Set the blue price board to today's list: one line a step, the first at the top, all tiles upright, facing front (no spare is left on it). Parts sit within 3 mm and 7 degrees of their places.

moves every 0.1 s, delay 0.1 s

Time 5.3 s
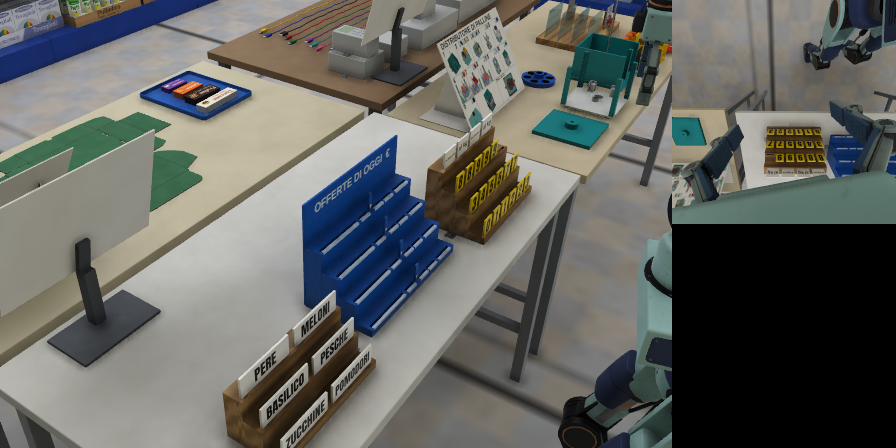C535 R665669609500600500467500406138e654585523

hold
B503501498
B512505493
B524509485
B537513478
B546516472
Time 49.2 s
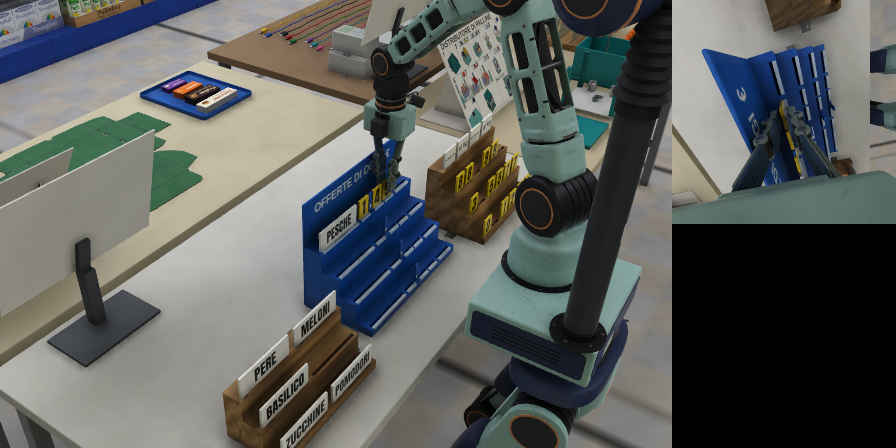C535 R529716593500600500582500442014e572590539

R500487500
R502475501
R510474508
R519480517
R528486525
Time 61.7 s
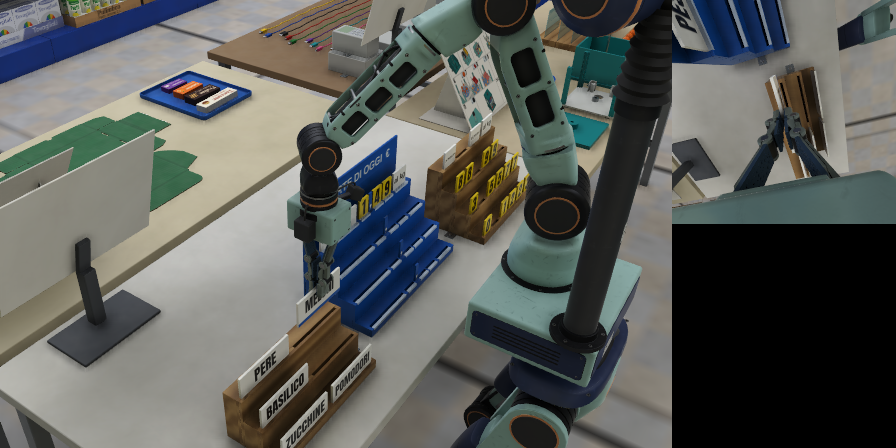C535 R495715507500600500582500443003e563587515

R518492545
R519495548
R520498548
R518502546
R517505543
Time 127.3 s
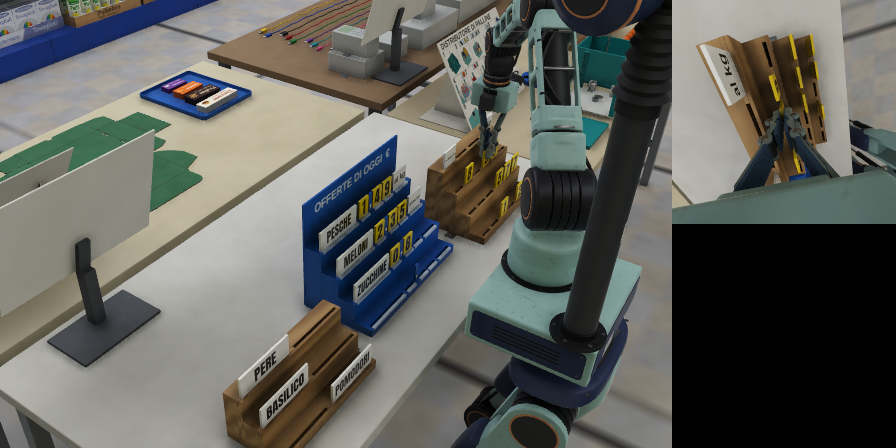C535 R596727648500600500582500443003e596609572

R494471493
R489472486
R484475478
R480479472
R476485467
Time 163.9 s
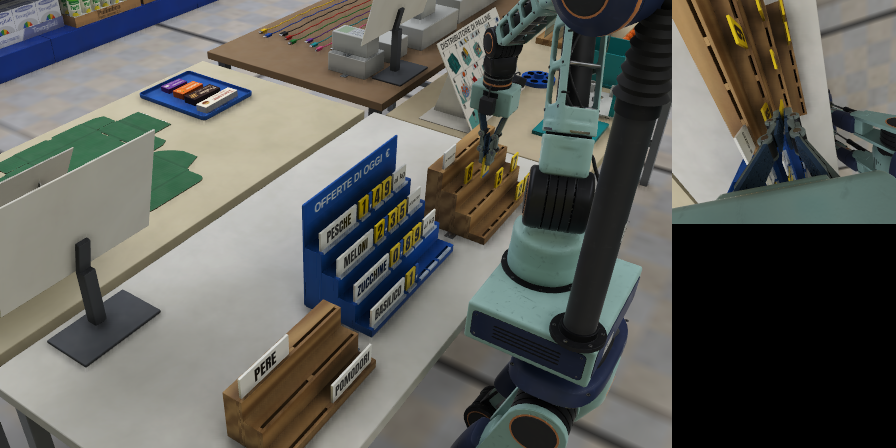C535 R589718621501600501582500443003e604595554

R468511455
R469511456
R469512457
R468514456
R469515458
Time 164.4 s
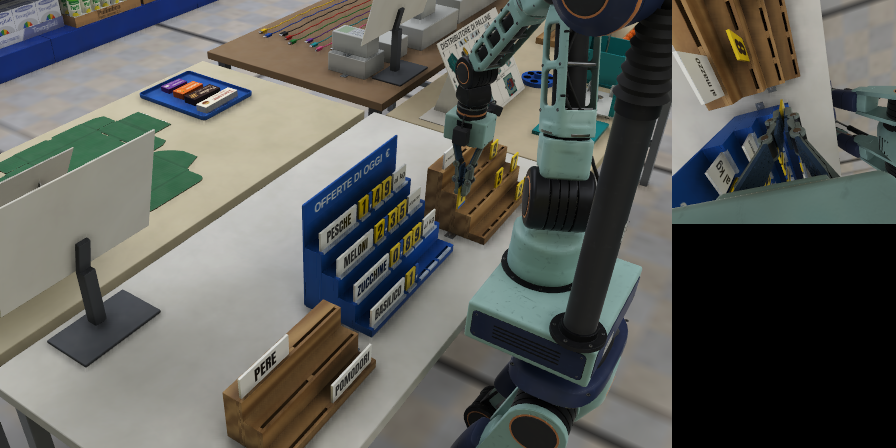C535 R571724597501600500582500443003e596589543

R469516458
R469518458
R470519458
R473521462
R477522468
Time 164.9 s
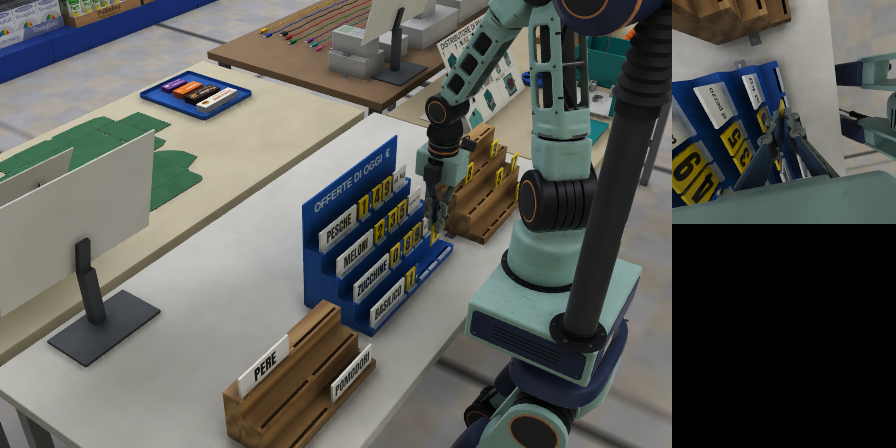C535 R555734574501600500582499443003e586588540

R484523478
R493523490
R499519498
R500511501
R500504501
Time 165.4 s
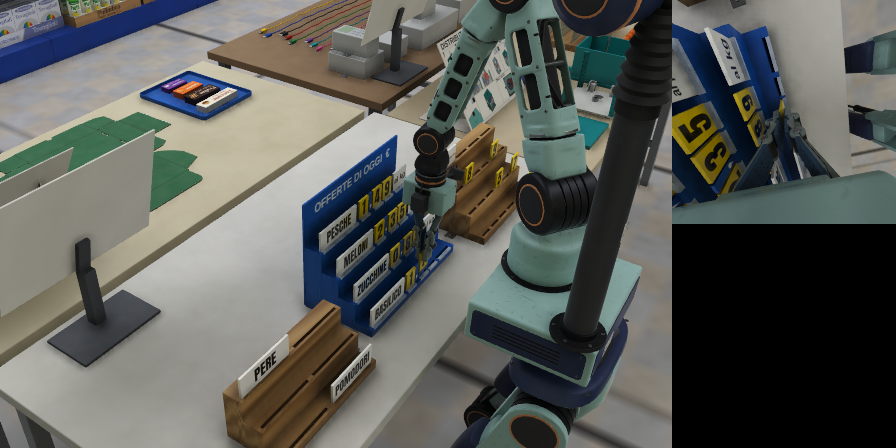C535 R549746566500600499582499443003e575593548

hold
hold
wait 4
R499502499
R499503499
R500505500
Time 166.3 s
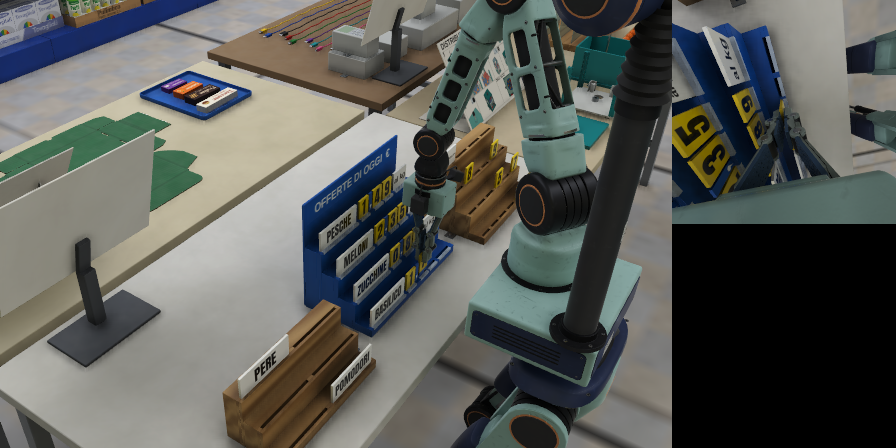C535 R549746566500600500582500443003e575594548

R500505500
R500506500
R500506500
R500505500
R500503500
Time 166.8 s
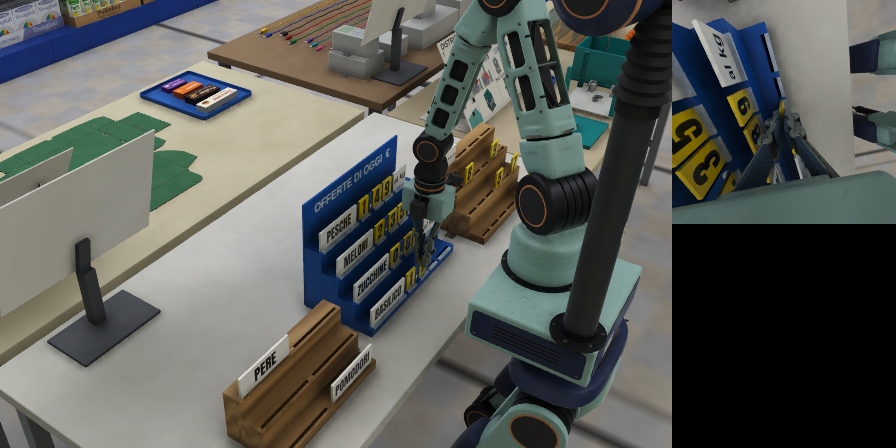C535 R549749566500600499582500443003e572596551

R500502500501500500510
R500501500500500500508
R500500500500500500500
hold
hold
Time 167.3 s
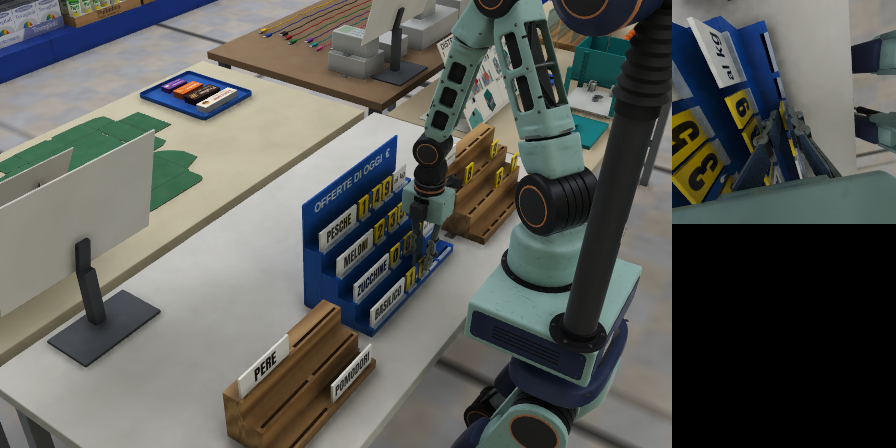C535 R549750566500600500582500443014e571596551

hold
R500488500
R501475501
R508472509
R516476519
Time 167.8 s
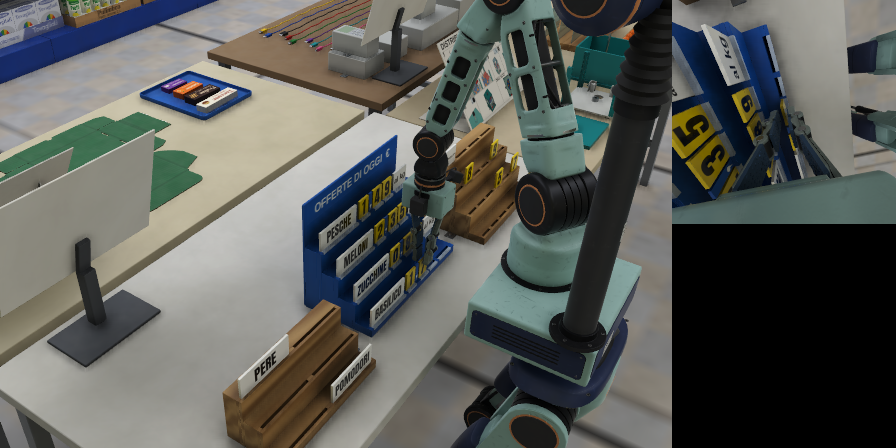C535 R550743566500600500582500443014e579591545

R523480528
R529482534
R531484538
R533485541500500500505
R535488542
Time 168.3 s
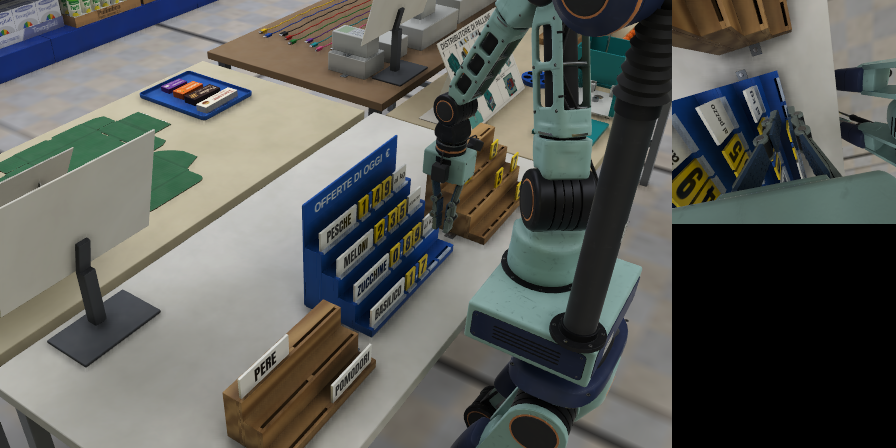C535 R564733584500600500582500443014e593589544

R534491542
R534492542500500499500
R534493543
R533495544
R533497545
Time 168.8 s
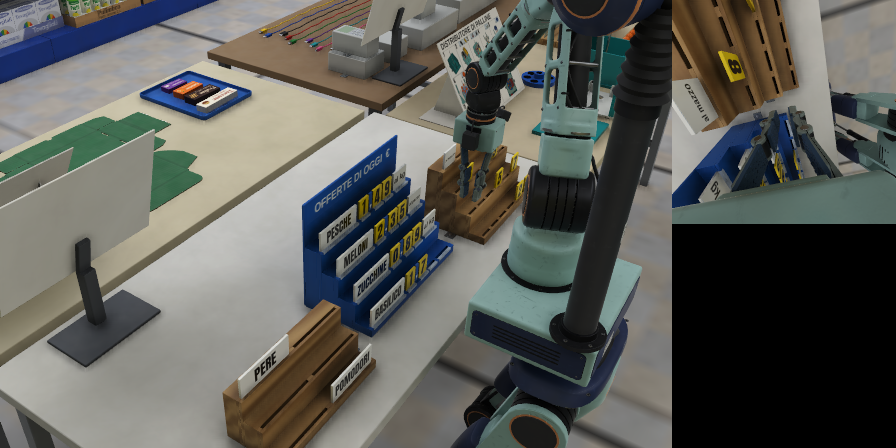C535 R582728607500600499582500443019e602594552

R532499544
R531500545
R528503545
R525507542
R520511535
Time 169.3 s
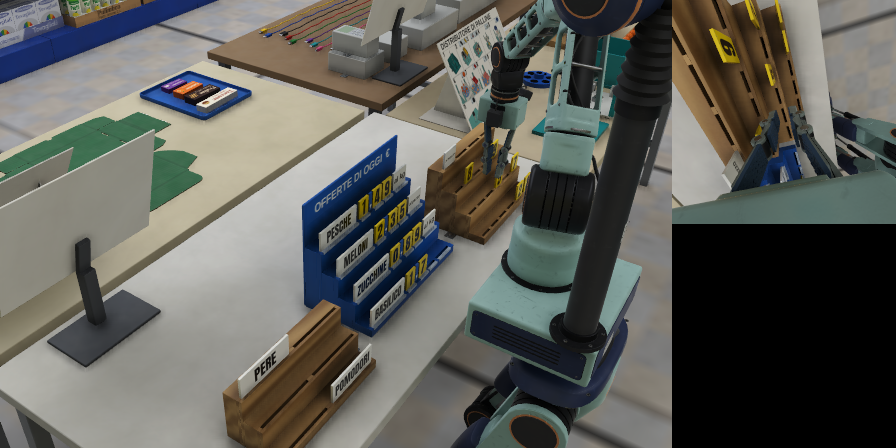C535 R599728632500600499582500443019e611605566

R515514529
R508519517
R501521505
R499516500
R500508499
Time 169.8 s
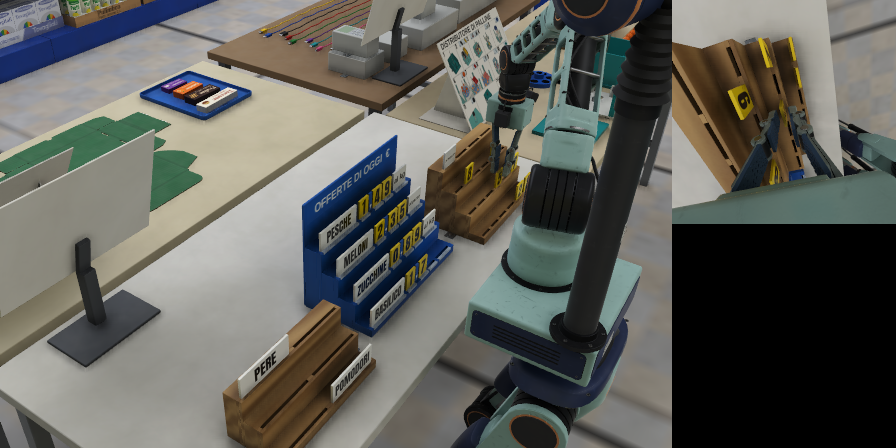C535 R604737642500600499582500443019e613613573

R500503500
hold
hold
hold
hold
R500500500500500500481
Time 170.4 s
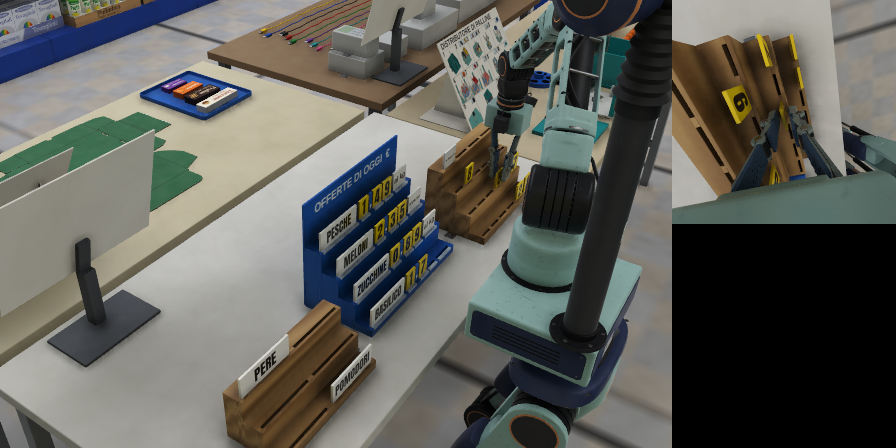C535 R604739642500600500582500443019e613614574

hold
hold
hold
hold
hold
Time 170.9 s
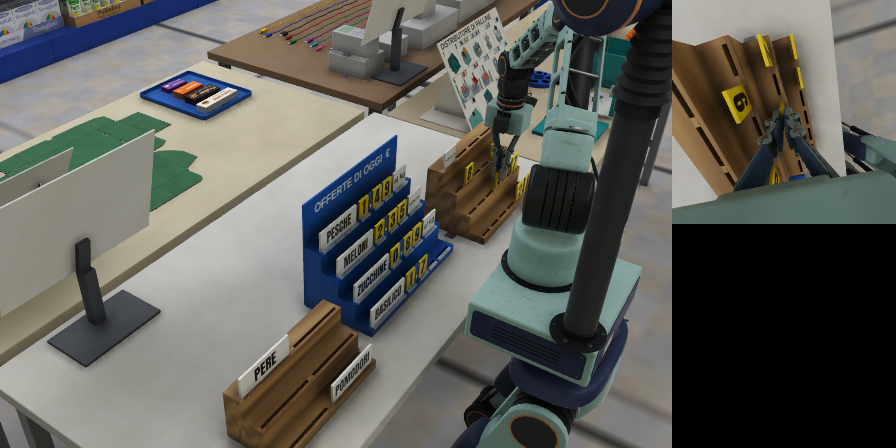C535 R604739642500600500582500443004e613614574

R500493500
R500481500
R496475494
R488477484
R479483473
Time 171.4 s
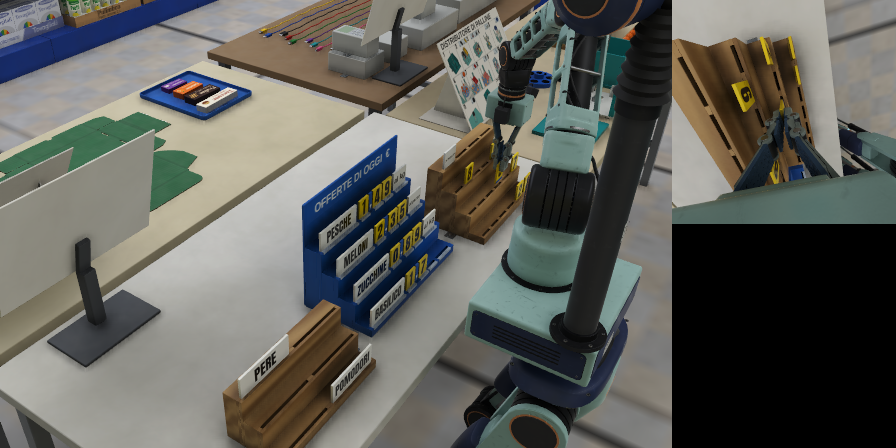C535 R603731640500600500582500443003e612610570

R474489465
R471494460
R469497457
R467501456
R468504457
